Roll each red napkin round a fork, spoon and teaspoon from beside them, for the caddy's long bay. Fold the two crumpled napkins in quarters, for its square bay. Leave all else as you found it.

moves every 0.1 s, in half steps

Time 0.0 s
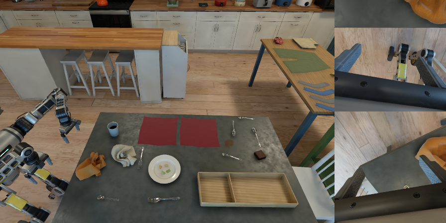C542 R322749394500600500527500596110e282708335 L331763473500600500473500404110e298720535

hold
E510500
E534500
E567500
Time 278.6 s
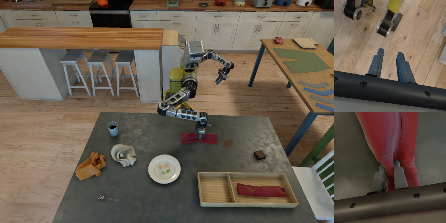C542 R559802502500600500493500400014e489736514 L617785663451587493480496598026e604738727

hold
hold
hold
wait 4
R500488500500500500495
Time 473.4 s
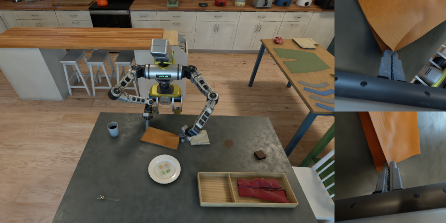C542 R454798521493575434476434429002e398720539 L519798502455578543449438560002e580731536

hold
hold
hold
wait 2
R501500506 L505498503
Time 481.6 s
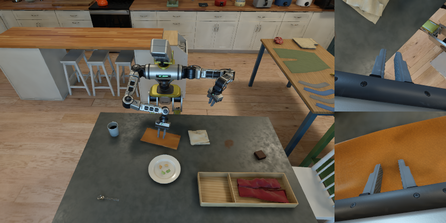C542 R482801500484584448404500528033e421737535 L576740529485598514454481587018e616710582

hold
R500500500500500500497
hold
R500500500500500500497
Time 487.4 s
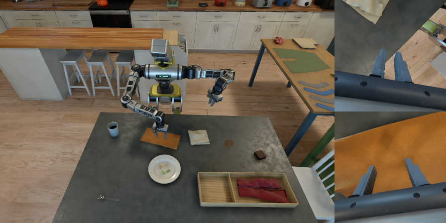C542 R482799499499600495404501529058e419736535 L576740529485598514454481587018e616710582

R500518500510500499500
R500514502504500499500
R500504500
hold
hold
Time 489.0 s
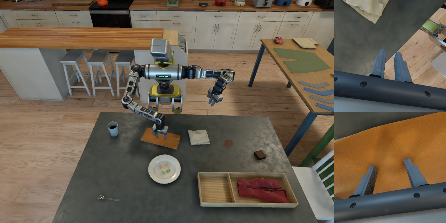C542 R482802499500600500404500529056e420738535 L576740529485598514454481587018e616710582

hold
R498506502500500500497
hold
R500508500502500500497
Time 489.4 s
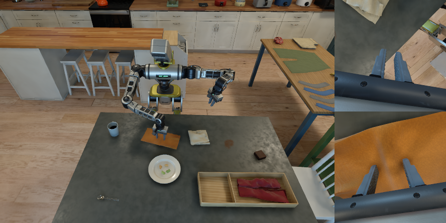C542 R482802499500600499404500529050e420738535 L576740529485598514454481587018e616710582

hold
R500508502500500500497
hold
R498508502500500500497
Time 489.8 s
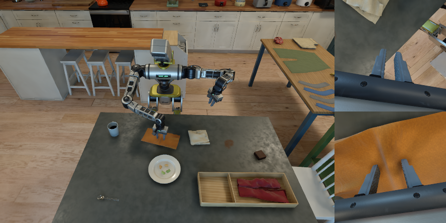C542 R482802499500600500404500529044e420738535 L576740529485598514454481587018e616710582

hold
R500508502500500500497
hold
R500510502502500500497
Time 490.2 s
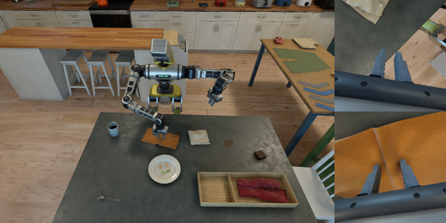C542 R482802499500600499404500529038e420738535 L576740529485598514454481587018e616710582

R500508502
R498508502500500500497
hold
R498508500500500500497
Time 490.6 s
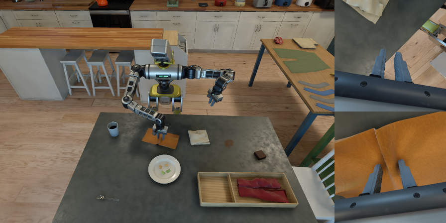C542 R482802499500600500404500529033e420738535 L576740529485598514454481587018e616710582

hold
R500508500500500500497
hold
R500508502500500500497
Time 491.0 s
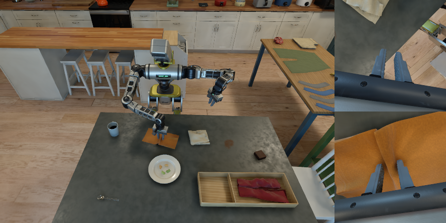C542 R482802499500600499404500529027e420738535 L576740529485598514454481587018e616710582

hold
R500508502502500500497
hold
R500508500500500500497
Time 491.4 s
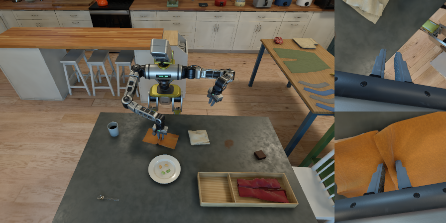C542 R482802499500600500404500529022e420738535 L576740529485598514454481587018e616710582

hold
R498506502500500500497
R498508502
hold
hold
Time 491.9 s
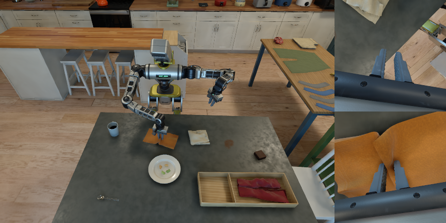C542 R482802499500600499404500529017e420738535 L576740529485598514454481587018e616710582

hold
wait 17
R498508502496498503500
R500508502490498503500
R500506502480500505500
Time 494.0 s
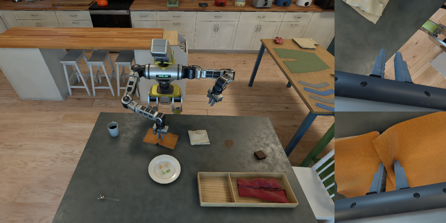C542 R482802499499600496404500528017e420738535 L576740529485598514454481587018e616710582

R498504502475500508500
R498504502473500508500
R498504502473500508500
R498504502473500508500
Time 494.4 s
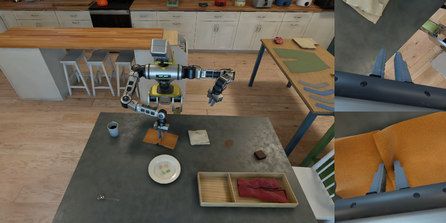C542 R482802499493596473404501528017e418737536 L576740529485598514454481587018e616710582

R498504502471500510500
R498504502471500510500
R498504502473500508500
R498504502479500507500
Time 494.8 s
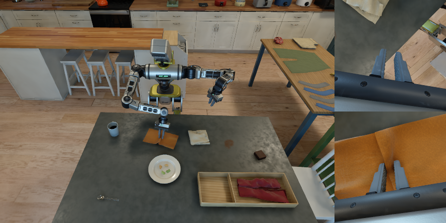C542 R482801499487588454404500528017e419737535 L576740529485598514454481587018e616710582

R498504502484500504500
R500506502492500503500
hold
hold
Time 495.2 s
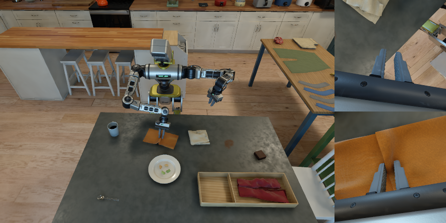C542 R482801499485585449404500528017e421738535 L576740529485598514454481587018e616710582

R498506502502500500493
hold
R498506500502500500495
hold
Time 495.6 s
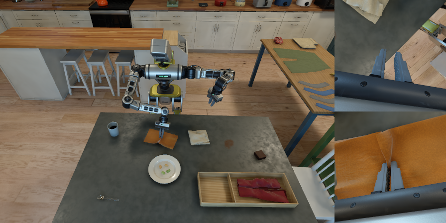C542 R482801500486585449404500528005e420738535 L576740529485598514454481587018e616710582

R500506500500500500497
hold
hold
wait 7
R498496502
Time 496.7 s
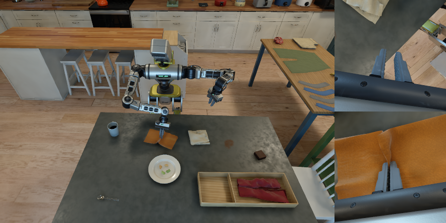C542 R482801500485585449404500528003e420738535 L576740529485598514454481587018e616710582

R498486502
R500472500
R500462500
R500456498
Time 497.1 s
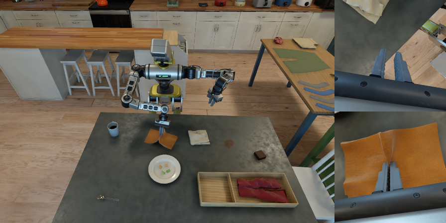C542 R482794500486585449404500528003e419735535 L576740529485598514454481587018e616710582

R500456500
R500456500
R500458500
R500458498
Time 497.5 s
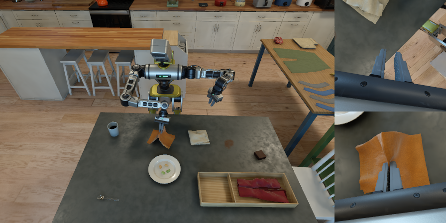C542 R482785500486585449404500528003e418730534 L576740529485598514454481587018e616710582

R500458500
R500458500e499470494
R502456498e503472495
R504456497e501474496
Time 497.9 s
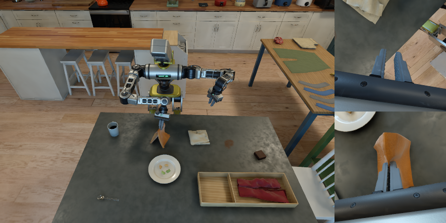C542 R482775499485585449404500528003e418725533 L576740529485598514454481587018e616710582

R504458497e501476496
R505458495500498502500e506482497
R507458493500496502500e502478498
R509462489500496500500
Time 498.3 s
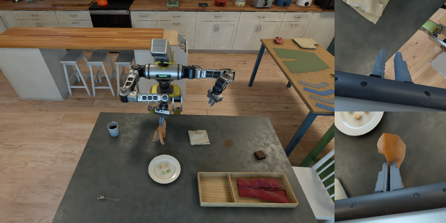C542 R483766498486585449403499526003e419720532 L576740529485598514454481587018e616710582

R512464484500496500500
R516462482500494500500
R518464481500494500500
R519466479500496500500
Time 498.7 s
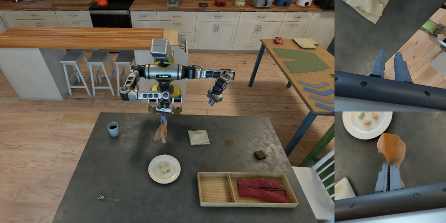C542 R487758494488585449402499522003e421715531 L576740529485598514454481587018e616710582

R519470479500494500500
R521470477500492500500
R523472475500490500500
R524476472500490500500
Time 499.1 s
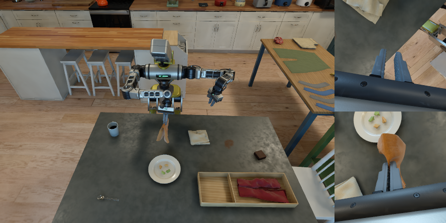C542 R492751489491585449401499516003e426712531 L576740529485598514454481587018e616710582

R526478472498490500500
R526480470498490500500
R526482470500490500500
R528484470500492498500
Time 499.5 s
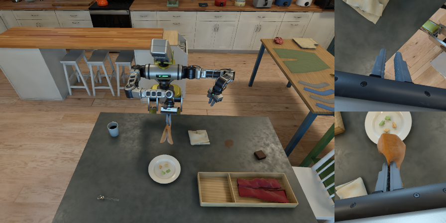C542 R497747482494585448400499509003e431709531 L576740529485598514454481587018e616710582

R528484470500492498500
R528486470500492500500
R526488470498492500500
R521490477498494500500
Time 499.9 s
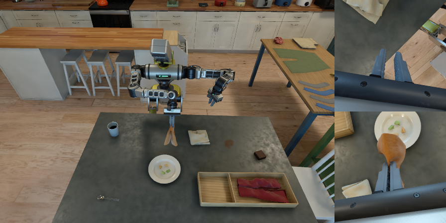C542 R503744475498585447400499503003e437708531 L576740529485598514454481587018e616710582

R514492484500496500500
R509496491
hold
hold
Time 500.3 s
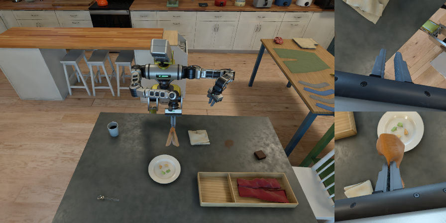C542 R505744474498585448400499502003e440707531 L576740529485598514454481587018e616710582

hold
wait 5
R498500498
R495500497 B499500501
L502500502 B499500503
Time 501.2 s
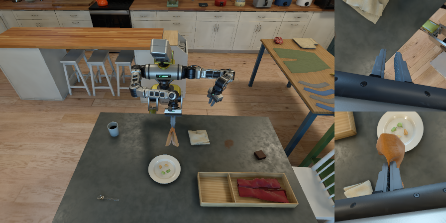C542 R504744474498585448400499502003e440707531 L576740530485598514454481587018e616710582

R497500496 L505500503500498500500 B498500505
R495500495 L505500503 B497500506
R491500493500502500500 L504500503 B497500507
R487498492 L503500506 B496500509
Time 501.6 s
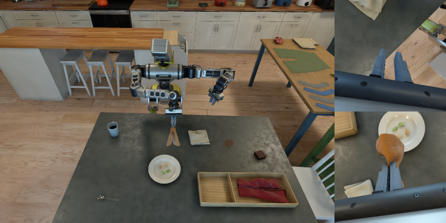C542 R506744474499585448400499501003e441707531 L578740533485598514452481585018e617710586

R484500488500502500500 L504500503500498500500 B496500511
R484500488500504500500 L505500506 B495500512
R480500486500504500500 L504500504 B494500513
R476500484500504500500 L502500504 B494500514
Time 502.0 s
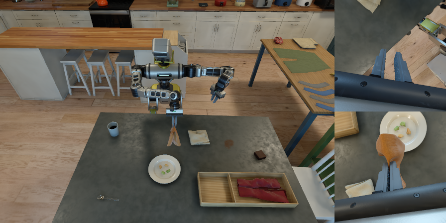C542 R507744474499585448400499500003e442707532 L582740539484598513448481583018e618711594

R474498482500506500500 L502500504500498500500 B493500515
R472500480500506500500 L502500504 B493500517
R469500482498506500500 L502500504 B492500518
R467500480498506500500 L502500504 B492500519
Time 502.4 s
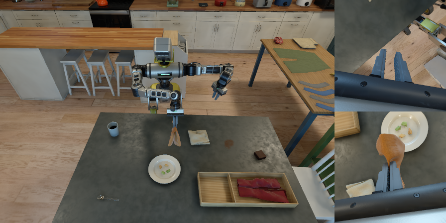C542 R508744474500585447400499499003e443707532 L587740548483598512443481580018e619711605

R465500477500506500500 L502500502500498500500 B492500519
R462500477500508500500 L502500502 B491499520
R460500476500508500500 L502500502 B491499521
R460498478500508500500 L502498504 B490500522
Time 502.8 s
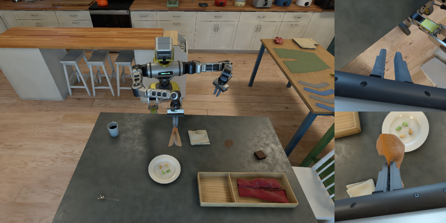C542 R509744474500585447400500499003e444707532 L591740559483598511437481575018e619711618

R461500475500508500500 L504500504 B490500523
R459500474500508500500 B490500523
R454500473500510500500 L500500502500498500500 B490500523
R452500472500510500500 B490500524
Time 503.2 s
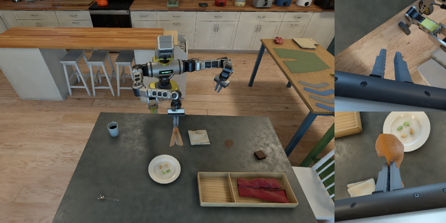C542 R510744474501585447400500499003e445708533 L595740571482598509432481570018e619711633

R454500473500510502500 B490500524
R453500472500510502500 L500500502 B490500524
R451500473500510500500 B489499524
R452500472500508500500 B489499524
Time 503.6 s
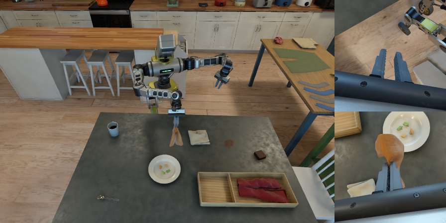C542 R510744474500585447400499499003e446708534 L598740584481598508426480565018e617711647

R452500473500508500500 B490500524
R452500472500510500500 B490500524
R454500474500510500500 L502500498 B490500524
R453498474500510500500 B490500523
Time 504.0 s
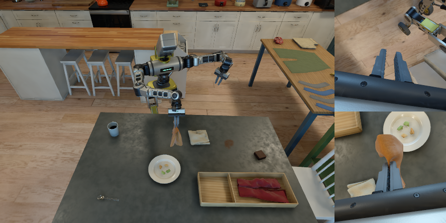C542 R511744474500585448400499498003e447708534 L600740596480598507422480560018e615711661

R451500473500510500500 L499500498 B490500522
R453500475500508500500 B490500521
R455500476500508500500 L499500498500502500500 B491500521
R457500476500508500500 L499500497 B492500520
